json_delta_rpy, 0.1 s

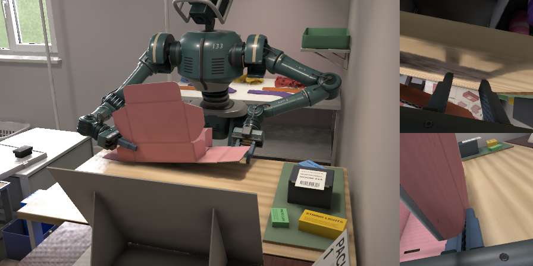R 539 -135 68, 9 96 -27, 100 -9 -1, 2. L 442 233 23, 82 -9 -56, 10 99 -1, 40. Base. Camera 1736 482 594, -90 -28 -34, -29 96 -2

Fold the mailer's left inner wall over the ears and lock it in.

{"right": {"grip": 0.00}, "left": {"position": {"x": 1.7, "y": -2.5, "z": 5.1}, "rotation": {"roll": -3.0, "pitch": -1.2, "yaw": 0.3}}}
